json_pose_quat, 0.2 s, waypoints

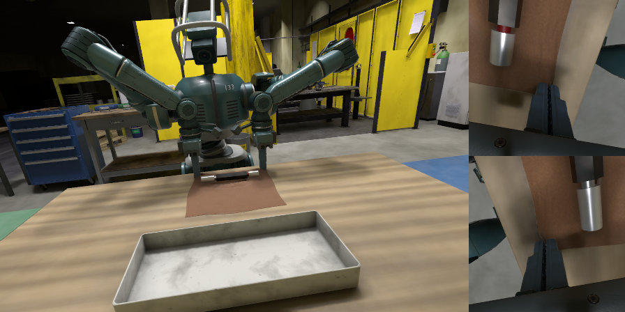R 282 -97 879, 1 0 -100, 100 -9 1, 2. L 303 123 879, -1 -1 -100, -99 10 0, 2. Base. Camera 1004 -79 1172, -93 14 -33, 18 98 -9
{"right": {"position": [0.282, -0.097, 0.879], "rotation": [0.001, 0.739, 0.674, 0.003], "gripper": 0.002}, "left": {"position": [0.303, 0.123, 0.879], "rotation": [0.004, 0.669, -0.743, 0.001], "gripper": 0.002}, "base": [0.000, 0.000, 0.000]}

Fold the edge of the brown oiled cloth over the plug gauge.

{"right": {"position": [0.292, -0.098, 0.901], "rotation": [-0.028, 0.738, 0.674, -0.023], "gripper": 0.000}, "left": {"position": [0.315, 0.123, 0.901], "rotation": [0.028, 0.668, -0.743, -0.032], "gripper": 0.000}}
